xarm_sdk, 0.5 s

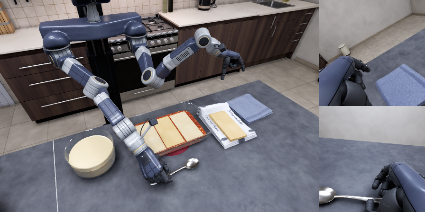R 810 77 13, 26 55 -79, 96 -17 20, 10, tips 17 29 106, 17 65 108, 7 44 74, -10 40 66, -21 40 59. L 550 540 193, 27 20 -94, -10 -97 -23, 67, tips 15 9 124, 15 -102 124, 6 -43 74, -10 -40 66, -21 -39 59. Camera 1108 -93 644, -69 30 -65, 40 92 0
right.set_servo_cartesian([809.8, 77.3, 13.4, 165.7, -35.5, 88.3])
right.set_gripper_position(93)
right.move_thumb(17.3, 28.9, 106.4)
right.move_index(17.4, 65.2, 107.9)
right.move_middle(6.7, 43.6, 74.4)
right.move_ring(-9.6, 40.1, 66.2)
right.move_little(-21.0, 39.5, 59.0)
left.set_servo_cartesian([549.6, 539.5, 192.7, -166.1, -14.1, -9.5])
left.set_gripper_position(593)
left.move_thumb(14.7, 9.2, 123.9)
left.move_index(15.2, -102.4, 124.5)
left.move_middle(6.0, -43.3, 74.3)
left.move_ring(-9.7, -40.2, 65.7)
left.move_little(-21.0, -39.3, 59.5)

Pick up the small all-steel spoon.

right.set_servo_cartesian([810.4, 77.0, 2.0, 165.5, -35.2, 87.7])
right.set_gripper_position(95)
right.move_thumb(17.3, 28.7, 106.4)
right.move_index(17.3, 65.1, 107.8)
right.move_middle(6.7, 43.8, 74.7)
right.move_ring(-9.7, 40.2, 66.4)
right.move_little(-20.7, 39.5, 59.0)
left.set_servo_cartesian([549.5, 539.4, 192.7, -166.1, -14.1, -9.5])
left.set_gripper_position(597)
left.move_thumb(14.8, 8.9, 124.0)
left.move_middle(6.0, -43.3, 73.7)
left.move_ring(-9.7, -40.3, 65.7)
left.move_little(-20.7, -39.3, 59.5)
